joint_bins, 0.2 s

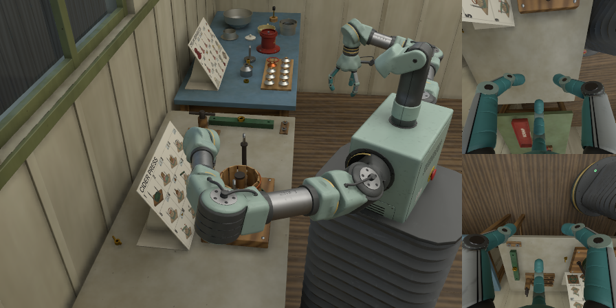R joints 87 82 -75 95 -135 128 59, 395 -540 1045, 0 0 -100, 2 100 0, 84, tips 0 -50 147, 43 25 147, -43 25 147. L joints 123 66 -120 118 -110 102 -108, 402 349 1046, 1 0 -100, -58 -81 0, 53, tips 0 35 147, 30 -18 146, -30 -17 147. Torso joints 396. Base. Camera -213 1028 1926, 49 -64 -60, -80 -59 -2

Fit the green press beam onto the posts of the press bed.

128 128 128 128 128 128 128 150 128 128 128 128 128 128 128 128 128 128 128 128 128 128 128 128 96 128 128 128 128 128 128 128 128 128 128 154 90 152
